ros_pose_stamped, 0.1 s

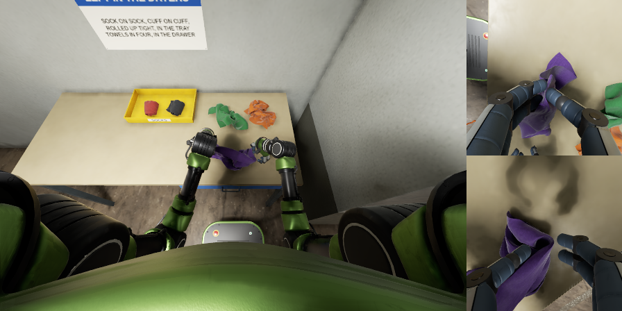R 500 -128 901, 13 11 -99, -76 -63 -17, 34, tips 0 -26 145, 12 25 147, -12 25 147. L 491 111 979, 14 2 -99, 98 12 14, 0, tips 0 10 147, 12 -5 148, -12 -8 148. Base. Head 0 63. Camera 96 0 1693, 45 0 -89, 0 -100 0
right_pose: {position: {x: 0.4996, y: -0.1280, z: 0.9014}, orientation: {x: -0.902, y: 0.422, z: -0.035, w: 0.078}}
right_gripper: {position: 0.0337}
right_thumb: {thumb_x: 0.0000, thumb_y: -0.0259, thumb_z: 0.1455}
right_index: {index_x: 0.0115, index_y: 0.0248, index_z: 0.1469}
right_middle: {middle_x: -0.0115, middle_y: 0.0251, middle_z: 0.1465}
left_pose: {position: {x: 0.4915, y: 0.1115, z: 0.9791}, orientation: {x: 0.662, y: 0.746, z: 0.052, w: 0.047}}
left_gripper: {position: 0.0000}
left_thumb: {thumb_x: 0.0000, thumb_y: 0.0102, thumb_z: 0.1466}
left_index: {index_x: 0.0115, index_y: -0.0047, index_z: 0.1475}
left_middle: {middle_x: -0.0115, middle_y: -0.0076, middle_z: 0.1484}
base: {forward: 0.0000, left: 0.0000, turn_left: 0.000}
head: {pan: 0.000, tilt: 1.100}

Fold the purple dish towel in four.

right_gripper: {position: 0.0336}
right_thumb: {thumb_x: 0.0000, thumb_y: -0.0265, thumb_z: 0.1461}
right_index: {index_x: 0.0115, index_y: 0.0247, index_z: 0.1470}
right_middle: {middle_x: -0.0115, middle_y: 0.0245, middle_z: 0.1469}
left_pose: {position: {x: 0.4858, y: 0.1204, z: 1.0048}, orientation: {x: 0.663, y: 0.746, z: 0.052, w: 0.046}}
left_thumb: {thumb_x: 0.0000, thumb_y: -0.0175, thumb_z: 0.1312}
left_index: {index_x: 0.0115, index_y: 0.0160, index_z: 0.1362}
left_middle: {middle_x: -0.0115, middle_y: 0.0161, middle_z: 0.1363}
base: {forward: 0.0000, left: 0.0001, turn_left: 0.000}
head: {pan: 0.001, tilt: 1.099}
